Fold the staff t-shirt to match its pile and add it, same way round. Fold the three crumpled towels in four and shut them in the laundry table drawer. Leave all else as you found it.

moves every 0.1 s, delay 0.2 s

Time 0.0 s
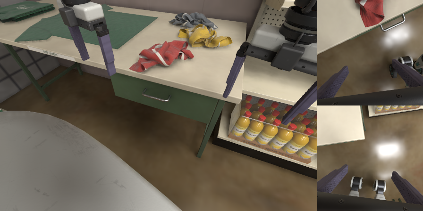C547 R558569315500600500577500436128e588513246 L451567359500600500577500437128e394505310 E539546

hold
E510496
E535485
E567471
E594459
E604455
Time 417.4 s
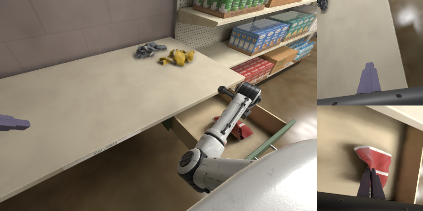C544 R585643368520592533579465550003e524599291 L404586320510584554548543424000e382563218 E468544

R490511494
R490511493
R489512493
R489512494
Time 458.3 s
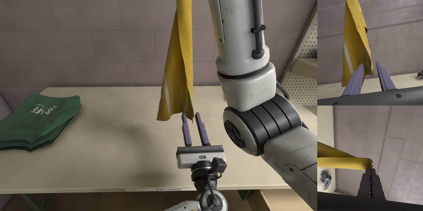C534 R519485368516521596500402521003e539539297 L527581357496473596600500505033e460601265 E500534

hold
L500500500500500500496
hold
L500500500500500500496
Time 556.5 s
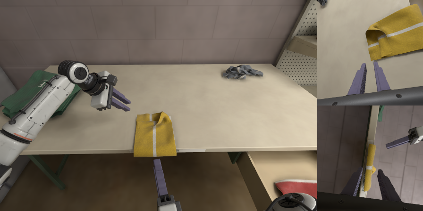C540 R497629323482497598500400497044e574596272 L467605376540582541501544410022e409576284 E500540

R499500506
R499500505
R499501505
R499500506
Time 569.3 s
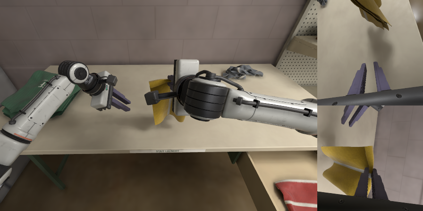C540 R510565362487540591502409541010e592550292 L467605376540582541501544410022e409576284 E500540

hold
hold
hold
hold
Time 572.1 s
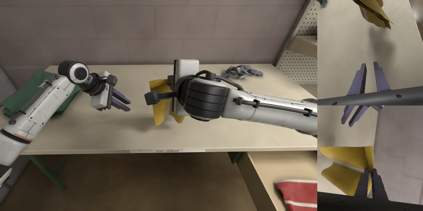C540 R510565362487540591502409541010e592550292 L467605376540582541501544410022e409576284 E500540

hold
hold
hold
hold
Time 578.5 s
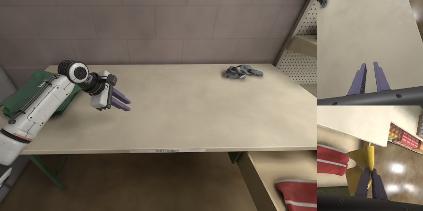C540 R675590305547586519587451503010e636533217 L467605376540582541501544410022e409575284 E500540

R504503498
hold
hold
hold
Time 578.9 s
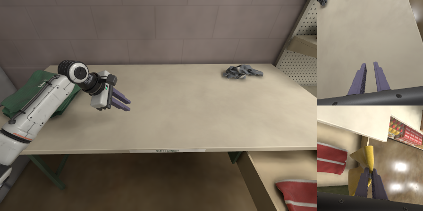C540 R680593303546587518588453501010e636532217 L467605376540582541501544410022e409575284 E500540

hold
E498501
E483501
R500500500 E455502
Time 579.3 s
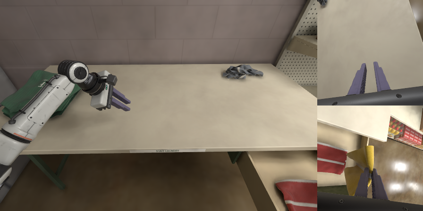C540 R680593303546587518588453501010e636532217 L467605376540582541501544410022e409575284 E500540

E421503
E392504
E374505
E370505
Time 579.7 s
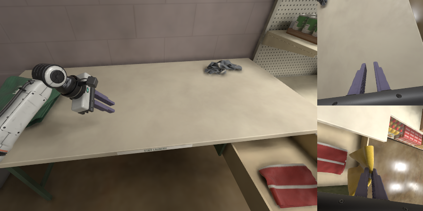C541 R660593340541587527586453520010e635532247 L436605365531582549521544413022e399575264 E488540

E381505
E407504
E442502
hold
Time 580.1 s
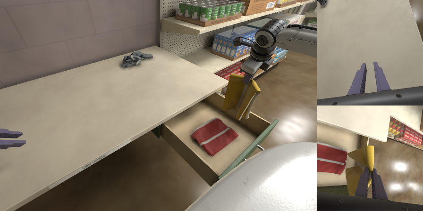C542 R578593408521587545563453562010e606532315 L374604313501582557563544436022e395575207 E456542

hold
hold
hold
hold
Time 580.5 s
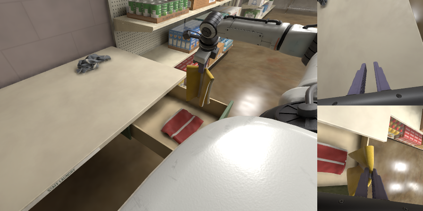C542 R552593417514587547554453570010e592531330 L363604295493582557571544446022e399575193 E448542

hold
hold
hold
hold
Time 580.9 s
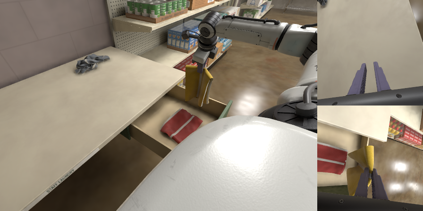C542 R552593418514587547553453570010e592531330 L363604294493582557572544446022e399575192 E448542

hold
hold
hold
hold
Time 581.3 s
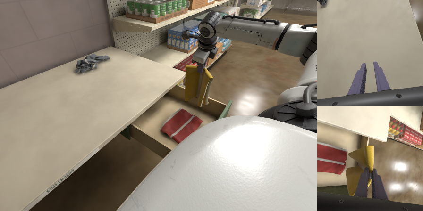C542 R552593418514587547553453570010e592531330 L363604294493582557572544446022e399575192 E448542

hold
hold
hold
R500504500497500502500
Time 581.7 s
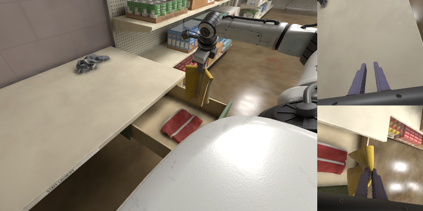C542 R552593418514587547553453570010e592531330 L363604294493582557572544446022e399575192 E448542

R500507499494500504500
R500508499493500505500
R500507499494500506500
R500507500494500506500
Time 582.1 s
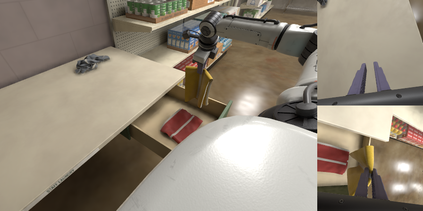C542 R551595417511590542555460573010e591532331 L363604294493582557572544446022e399575192 E448542

R500508500493500505500
R500508499493500505500
R500507499494500505500
R500507499494500505500
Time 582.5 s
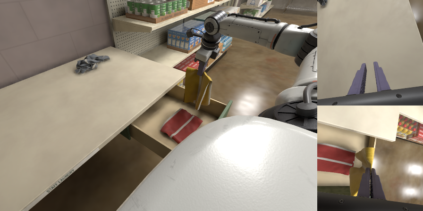C542 R551598417503595533558472576003e590533332 L363604294493582557572544446022e399575192 E448542

R500507499493500505500
R500508499493500505500
R500507499493500505500
R500507499493500505500
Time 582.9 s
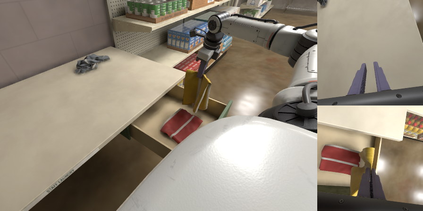C542 R552601417495597523560484579003e588535334 L363604294493582557572544446022e399575192 E448542

R500506499494500504500
R500504500497500503500
R500501500499500501500
hold
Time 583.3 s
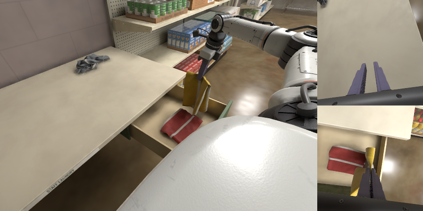C542 R551604416488598514560496580003e585537336 L363604294493582557572544446022e399575192 E448542

hold
hold
hold
hold
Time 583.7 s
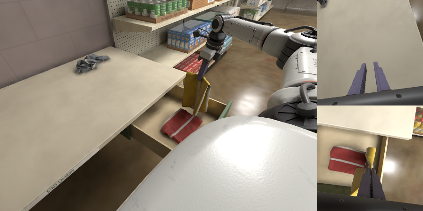C542 R552604416488598514560496580003e585537336 L363604294493582557572544446022e399575192 E448542

hold
hold
hold
hold
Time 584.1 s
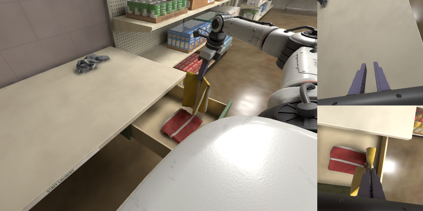C542 R552604416488598514560496580003e585537336 L363604294493582557572544446022e399575192 E448542

hold
hold
hold
hold
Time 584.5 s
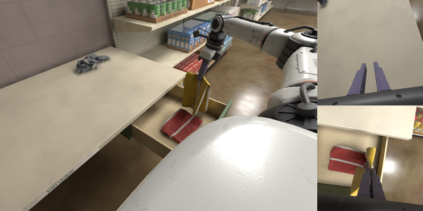C542 R552604416488598514560496580003e585537336 L363604294493582557572544446022e399575192 E448542

hold
hold
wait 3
R494498492
R488497483
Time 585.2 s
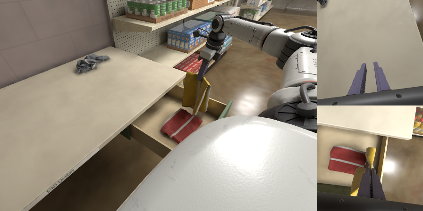C542 R552604416488598514560496580003e585537336 L363604294493582557572544446022e399575192 E448542

R487497480
R486497480
R486497481500500500500
R486497481
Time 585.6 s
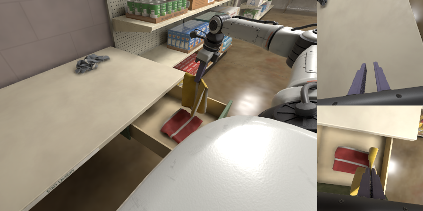C542 R546603409488598514560496580003e589534333 L363604294493582557572544446022e399575192 E448542

R486497480
R486497480499500500500
R486497481e505500496
R486497481500500500500e504502497
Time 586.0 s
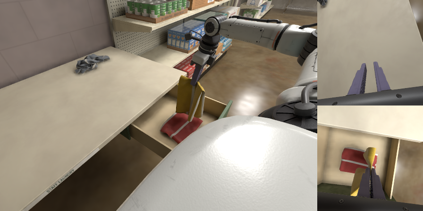C542 R540602400489598515561495579003e592532330 L363604294493582557572544446022e399575192 E448542

R486498482
R487499483
R488499484
R488500483
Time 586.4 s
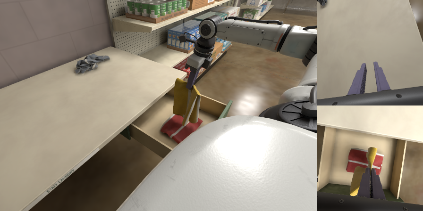C542 R533601392489598515561494579003e594532329 L363604294493582557572544446022e399575192 E448542

R488500483
R487500483
R487500483
R487500483
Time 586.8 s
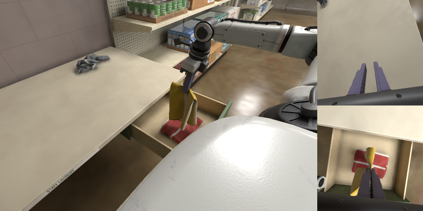C542 R528601385489598515561494579003e594531328 L363604294493582557572544446022e399575192 E448542

R488500484500500500500
R488500484
R487500483
R487500483
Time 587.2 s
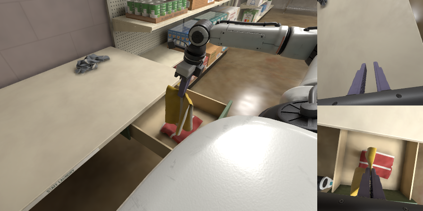C542 R523601378490598516561494579003e594531328 L363604294493582557572544446022e399575192 E448542

R487500483
R487500483500500499500
R488500483
R488500485
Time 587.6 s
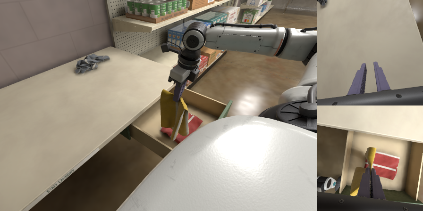C542 R517601370490598516561493579003e592532330 L363604294493582557572544446022e399575192 E448542

R492502490
R497504495
hold
R500501500
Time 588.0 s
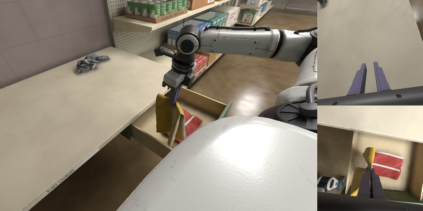C542 R513602365491598516561493579003e591533331 L363604294493582557572544446022e399575192 E448542

hold
hold
hold
hold
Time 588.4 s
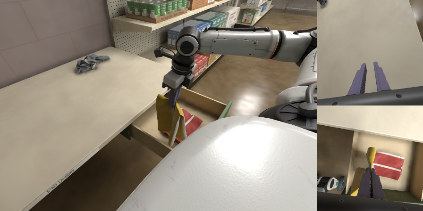C542 R513602365491598516561493579003e591533331 L363604294493582557572544446022e399575192 E448542

R499502499
R498504498
R498505498
R499505499
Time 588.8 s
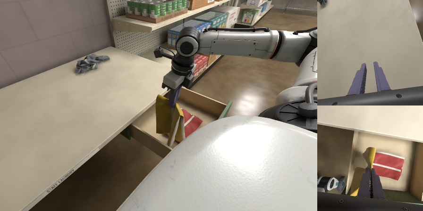C542 R513603365491598516561493579003e591533331 L363604294493582557572544446022e399575192 E448542

R502508502
R506511507499500501500
R507512509
R507512509499500501500
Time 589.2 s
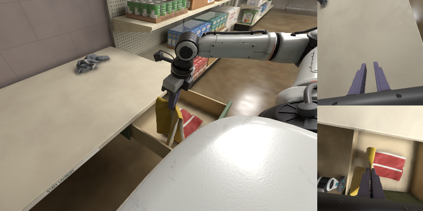C542 R513606366490598515561493579003e591533332 L363604294493582557572544446022e399575192 E448542

R507513509499500501500
R507512509499500502500
R507511509499500502500
R507510509498500501500
